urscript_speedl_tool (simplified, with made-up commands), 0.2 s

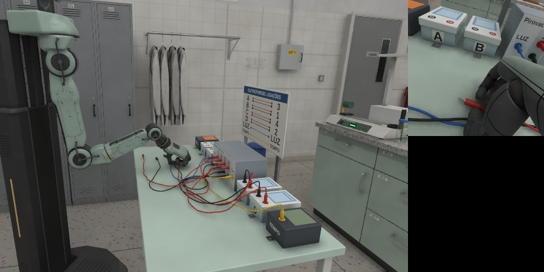R -120 528 1393, -4 93 36, 100 0 10, 9, tips 22 36 128, 23 77 130, 8 52 90, -13 48 80. Base. Camera 528, 1 25 97, 100 -3 0

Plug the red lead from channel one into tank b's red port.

speedl(in_tool([-0.002, -0.002, 0.011, 0.00, 0.00, 0.00]), a=5)
rq_move(234)
set_thumb([0.000, 0.000, 0.000])
set_index([0.000, 0.000, 0.000])
set_middle([0.000, 0.000, 0.000])
set_ring([0.000, 0.000, 0.000])
set_base([0.000, 0.000, 0.00])
